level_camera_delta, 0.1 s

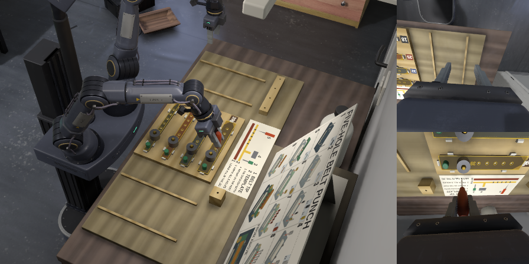R 79 1359 1100, 40 91 -14, 34 0 94, 23. L 70 1331 1625, 0 100 -1, 43 1 90, 56. Base. Camera 1524, 0 77 64, 100 -1 0

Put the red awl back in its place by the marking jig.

R499499444500500499493 L500500500 B500500500
